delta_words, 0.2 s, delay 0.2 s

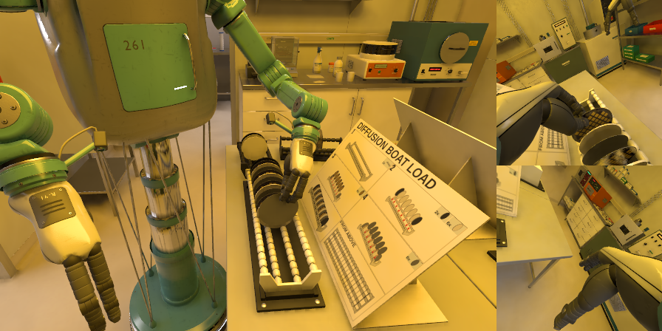R -197 305 226, 0 100 0, 64 0 -77, 96, tips 15 -12 123, 21 106 124, 4 106 125. L 89 371 508, -30 95 -11, -10 8 99, 0, tips 16 -41 124, 21 -52 125, 4 -51 125. Base. Camera 517, 0 50 87, 100 -1 0

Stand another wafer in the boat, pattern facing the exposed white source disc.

L left 1 down 14 cw 5t501492497i500505498m500503499 B500500500
